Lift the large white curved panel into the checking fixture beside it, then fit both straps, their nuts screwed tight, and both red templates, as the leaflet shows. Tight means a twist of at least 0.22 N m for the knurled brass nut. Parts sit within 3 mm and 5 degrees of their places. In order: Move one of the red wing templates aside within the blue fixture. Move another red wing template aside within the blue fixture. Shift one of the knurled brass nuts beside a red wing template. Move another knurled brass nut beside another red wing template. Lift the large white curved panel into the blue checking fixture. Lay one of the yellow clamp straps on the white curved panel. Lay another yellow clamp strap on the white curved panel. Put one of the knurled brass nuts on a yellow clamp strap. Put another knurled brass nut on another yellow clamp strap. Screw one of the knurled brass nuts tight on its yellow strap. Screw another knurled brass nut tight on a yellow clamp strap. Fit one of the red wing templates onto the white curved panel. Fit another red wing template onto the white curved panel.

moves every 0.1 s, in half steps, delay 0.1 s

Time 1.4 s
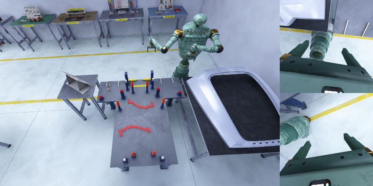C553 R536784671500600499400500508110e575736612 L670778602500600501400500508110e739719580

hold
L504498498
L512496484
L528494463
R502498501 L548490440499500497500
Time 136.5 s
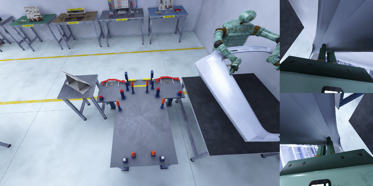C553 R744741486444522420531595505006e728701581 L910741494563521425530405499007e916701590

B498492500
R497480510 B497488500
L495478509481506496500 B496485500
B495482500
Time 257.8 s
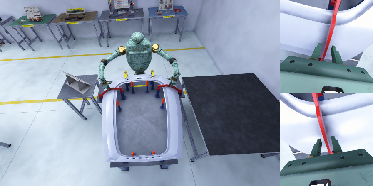C553 R383812503520598500505499400033e366753575 L592811513479598499496500600033e605764586

R485444510500500500510 L512444511500500500510
R467452521 L530452524
R449462533500500500516 L547462539502500501521
R431470544 L563470550
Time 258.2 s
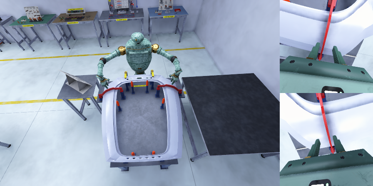C553 R378801506520598500505499400056e363748578 L597800516479598499496500600056e608759588

R421474549501500498515 L573474558500500500515
R419476553 L576474560
R419476553500500500515 L574474561502500501515
R420476551 L575476559
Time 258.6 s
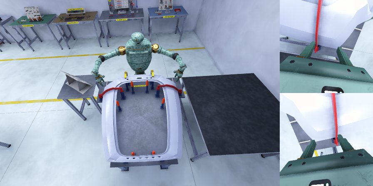C553 R362796516521598500505499400086e357746587 L612794528479598499496500600085e616755598

R438482540 L557482545
R467490521 L530490524
hold
R501500498502500501500
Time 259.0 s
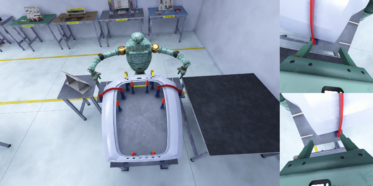C553 R351793523520598500505498400088e353744594 L622791536478598500496499600088e619751605

hold
hold
hold
hold
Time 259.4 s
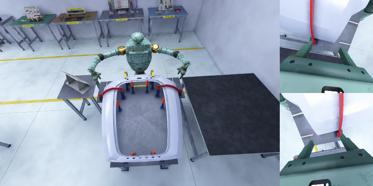C553 R352793522520598500505499400088e353744594 L622791536478598500496499600088e619751605

hold
hold
hold
hold
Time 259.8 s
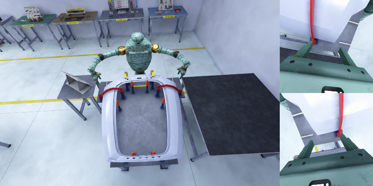C553 R352793522520598500505499400088e353744594 L622791535478598500496499600088e619751605

hold
hold
hold
hold
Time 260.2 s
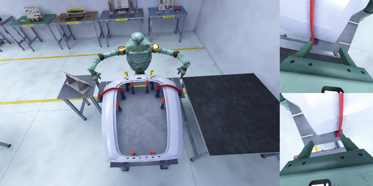C553 R352793522520598500505499400088e353744594 L622791535478598500496499600088e619751605

done
